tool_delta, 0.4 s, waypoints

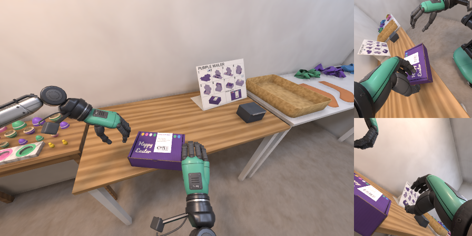R 40 391 257, 6 50 86, -10 -86 51, 50, tips 15 14 125, 21 79 125, 4 79 125, -12 80 121, -27 82 109. L -225 376 313, 0 100 1, -97 1 -25, 37, tips 15 -21 125, 21 -72 126, 4 -73 125, -13 -73 121, -28 -75 109. Base. Head 0 35. Camera 561, 0 65 76, 100 0 0

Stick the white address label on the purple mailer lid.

R500500500500500500499t500500500i500500500m500500500r500500500l500500500 L499505498500501500499t500500500m500500500r500500500l500500500 B500500500 E501501
